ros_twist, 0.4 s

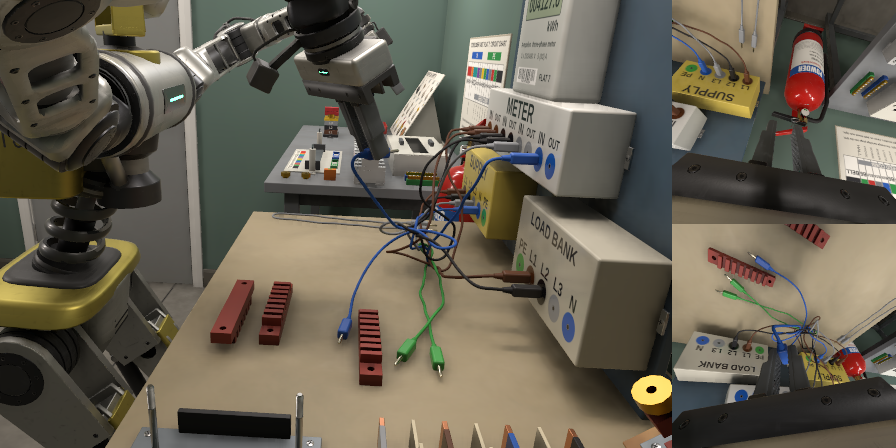R 379 -169 230, 40 26 -88, -55 84 0, 12. L 483 326 266, 64 -5 -77, 8 100 0, 21. Base. Camera 306 -764 334, 5 95 -32, 100 -4 4

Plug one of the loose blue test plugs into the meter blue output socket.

right_twist: {linear: {x: 0.163, y: -0.031, z: 0.023}, angular: {x: -0.02, y: 0.00, z: -1.07}}
right_gripper: {position: 0.000}
left_twist: {linear: {x: 0.000, y: 0.000, z: 0.000}, angular: {x: 0.00, y: 0.00, z: 0.00}}
left_gripper: {position: 0.021}
cmd_vel: {linear: {x: 0.000, y: 0.000}, angular: {z: 0.000}}
